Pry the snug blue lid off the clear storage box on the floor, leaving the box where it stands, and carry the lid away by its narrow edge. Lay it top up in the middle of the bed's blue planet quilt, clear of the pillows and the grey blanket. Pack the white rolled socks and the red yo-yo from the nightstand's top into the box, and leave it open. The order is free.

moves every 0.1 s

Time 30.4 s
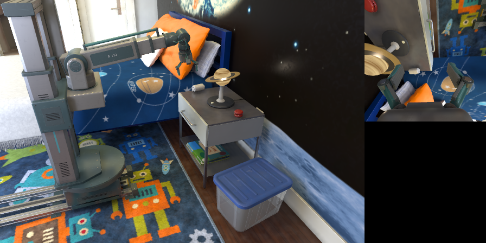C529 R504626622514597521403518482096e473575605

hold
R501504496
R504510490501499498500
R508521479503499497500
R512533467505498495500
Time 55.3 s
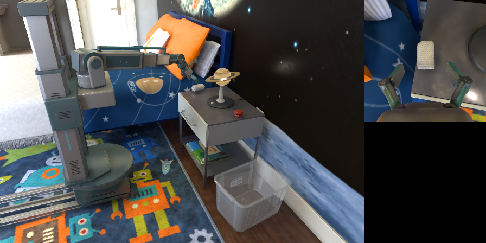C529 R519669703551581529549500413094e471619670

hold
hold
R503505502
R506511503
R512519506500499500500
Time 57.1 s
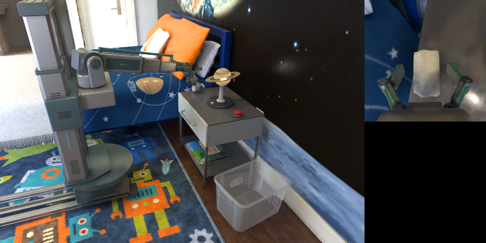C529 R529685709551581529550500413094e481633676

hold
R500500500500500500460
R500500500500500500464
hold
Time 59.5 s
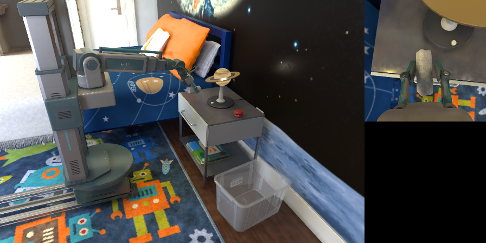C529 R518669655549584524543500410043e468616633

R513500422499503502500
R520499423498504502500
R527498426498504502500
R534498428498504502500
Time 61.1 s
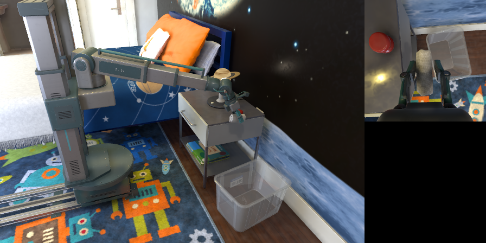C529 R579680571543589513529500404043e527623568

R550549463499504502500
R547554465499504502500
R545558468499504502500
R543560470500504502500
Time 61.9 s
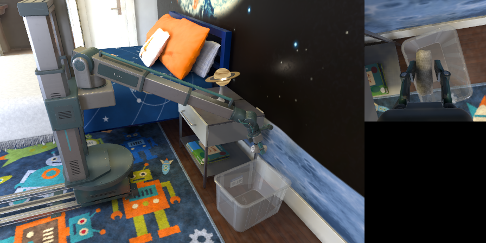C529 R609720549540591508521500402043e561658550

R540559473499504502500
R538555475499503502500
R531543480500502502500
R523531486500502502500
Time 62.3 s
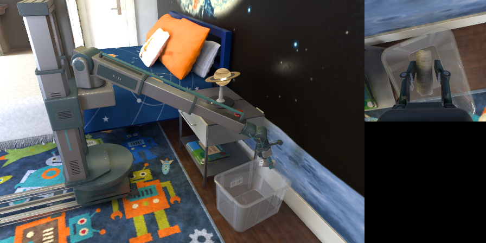C529 R621738541537593507517500402043e576675543

R512516492500501501500
hold
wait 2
R500500500
hold
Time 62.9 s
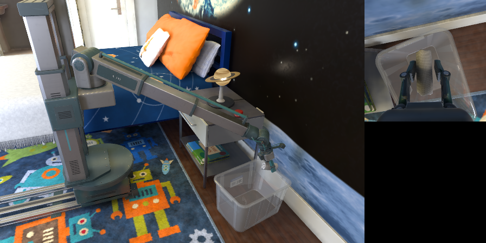C529 R623741540537593506517500401043e579679541

R500501500
R500505500e500505500
R500510500e500510500
R500517500e500517500
R500523500e500523500
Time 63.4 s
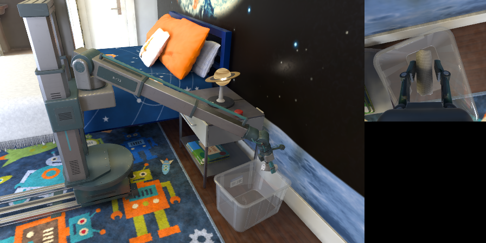C529 R623744540537593506517500401043e579682541

R500529500e500529500
R500533500e500533500
R500532500e500532500
R500531500e500531500
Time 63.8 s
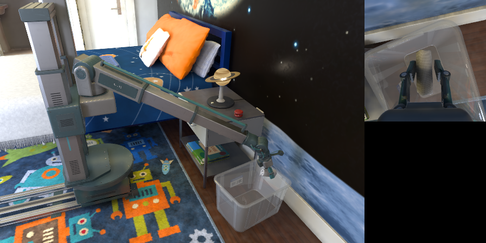C529 R623754540537593506517500401043e579692541

R500529500e500529500
R500528500e500528500
R500528500e500528500
R500528500e500528500
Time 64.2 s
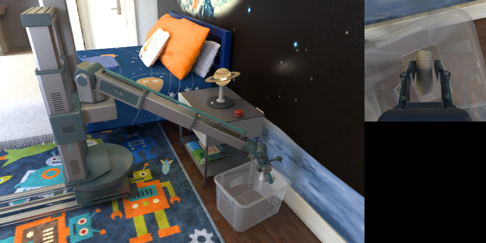C529 R623764540537593506517500401043e579702541

R500528500e500528500
R500527500e500527500
R500525500e500525500
R500523500e500524500
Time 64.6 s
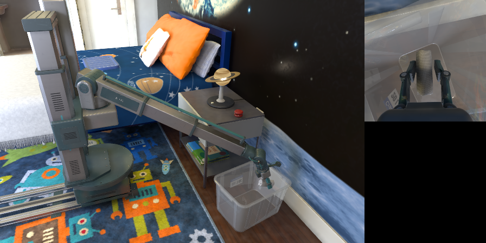C529 R623773540537593506517500401043e579711541

R500525500e500525500
R500525500e500525500
R500525500e500525500
R500524500e500524500
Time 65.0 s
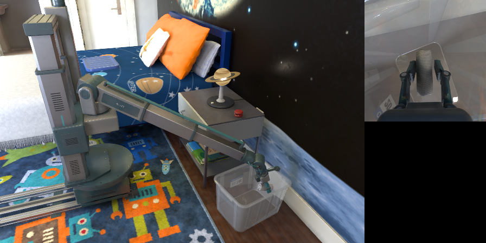C529 R623782540537593506517500401043e579720541

R500525500e500525500
R500525500e500525500
R500523500e500523500
R500518500e500519500
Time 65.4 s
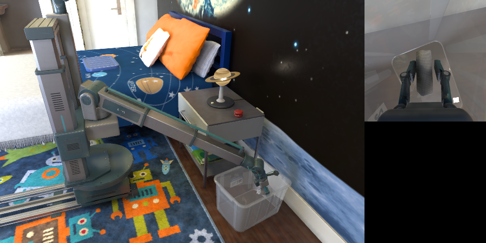C529 R623790540537593506517500401043e579728541

R500511500
hold
hold
hold
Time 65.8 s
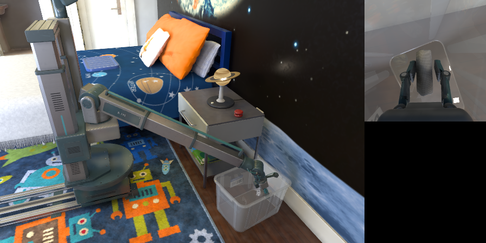C529 R623793540537593506517500401043e579731541

hold
hold
R500509500
R500518500
R500530500
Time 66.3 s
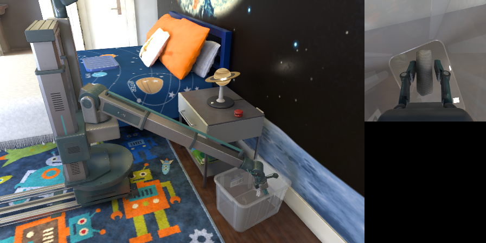C529 R623795540537593506517500401043e580733541

R500536500
R500534500
R500528500
R499518500
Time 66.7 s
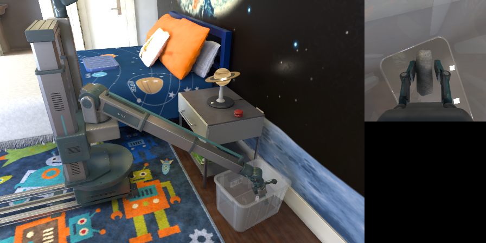C529 R623807540537593506517500401043e580743541

R500511500
hold
hold
hold
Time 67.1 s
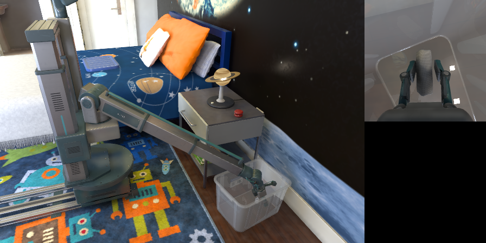C529 R623809540537593506517500401043e580746541

hold
R500500500500500500539
hold
hold
hold
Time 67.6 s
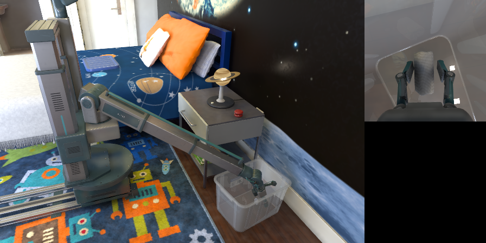C529 R623809540537593506517500401062e580746541

hold
hold
hold
hold
R500498500
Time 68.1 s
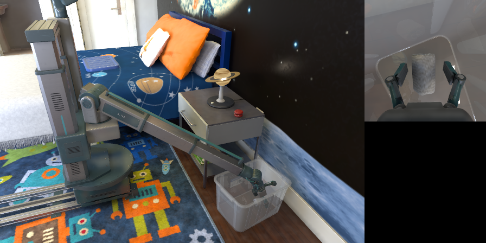C529 R623809540537593506517500401082e580746541

R500494500
R500483500
R500469500
R500452499
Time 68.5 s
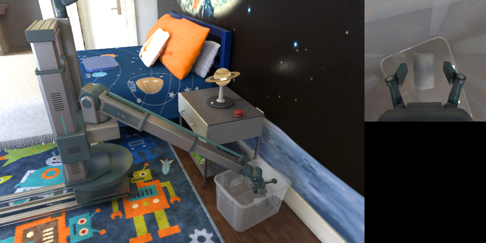C529 R623803540537593506517500401082e580742541

R500438499
R500429500
R500423500
R500422500
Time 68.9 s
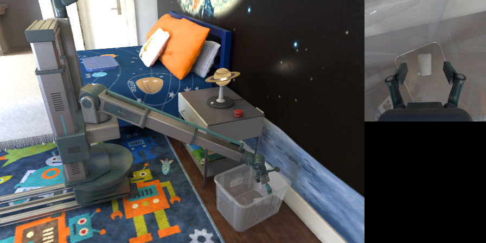C529 R623779540537593506517500401082e579721541

R500422500
R500422500
R500423500
R500432500
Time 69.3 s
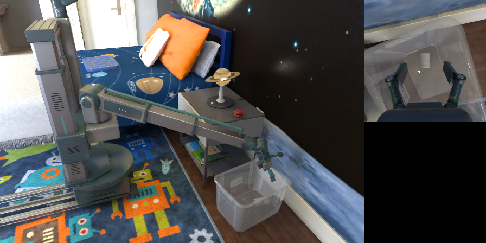C529 R623752540537593506517500401082e578697541

R500447500
R500467500
R500483500
hold
